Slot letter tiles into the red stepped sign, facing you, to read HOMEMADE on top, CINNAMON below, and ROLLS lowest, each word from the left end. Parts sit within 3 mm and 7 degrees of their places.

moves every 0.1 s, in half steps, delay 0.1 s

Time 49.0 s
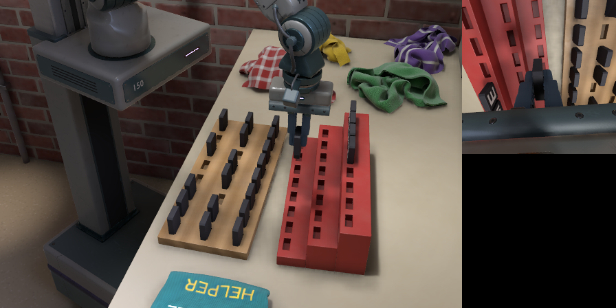C537 R529656469500600500403500523011e472544511

R610470489
R596498491498498499500
R568538492498496499500
R536562495
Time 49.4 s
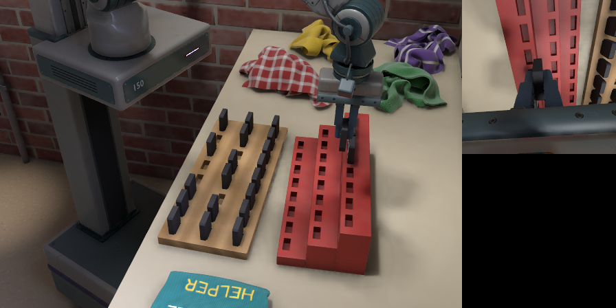C537 R550653467499600500402500521011e483553510

R514558497501498498500
R503536499
hold
hold
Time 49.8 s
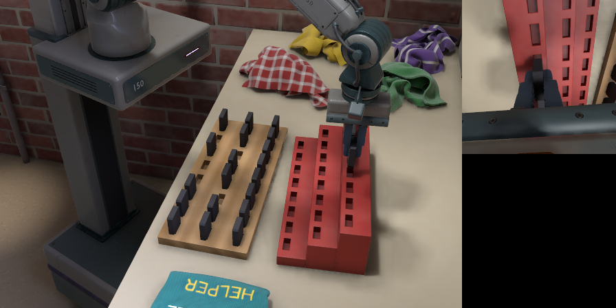C537 R553663466500600500402500520011e488562508

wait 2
R500502500
R500504500
R503508499
R503510499
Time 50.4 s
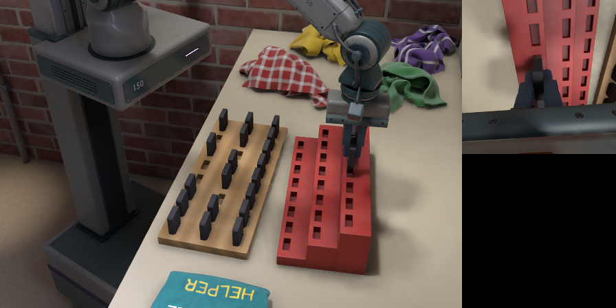C537 R553663466500600500402500520011e488562508

R502512501
R502512501
R500512500
R501512498
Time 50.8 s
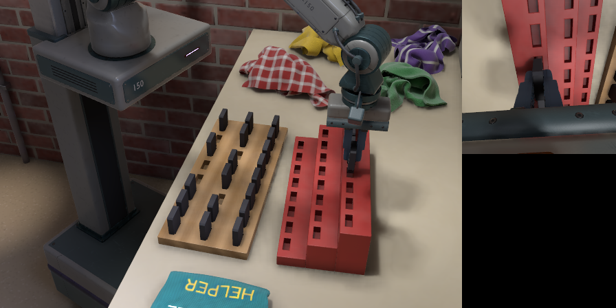C537 R553665466500600500402500520011e489563507

R500510500
R500510500
R498510499
R498512499
